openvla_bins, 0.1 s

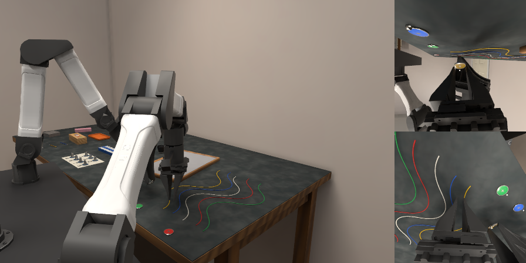R -73 185 817, 1 97 24, -99 -2 13, 12. L -146 144 862, 70 59 -40, 54 -7 84, 24. Camera 394, 1 -97 -23

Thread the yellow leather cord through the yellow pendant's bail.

125 133 130 130 128 129 41 128 128 128 128 128 128 74
